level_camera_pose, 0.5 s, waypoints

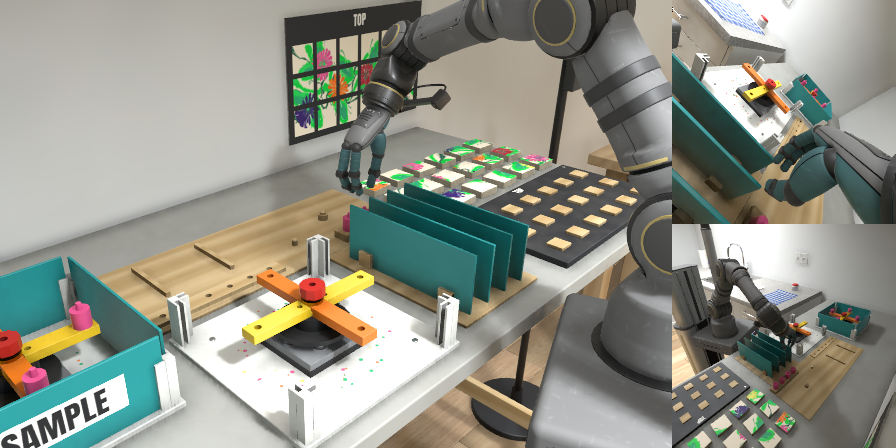R 40 365 898, 1 100 0, -72 0 -69, 19, tips 13 23 104, 20 55 105, 5 55 105. Base. Camera 478, 0 43 90, 100 0 0
R510591475501600500428500431019t500500500i500500500m500500500 B500500500

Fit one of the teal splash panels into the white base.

R511591473500600500428500431019i500500501m500500501 B418556499
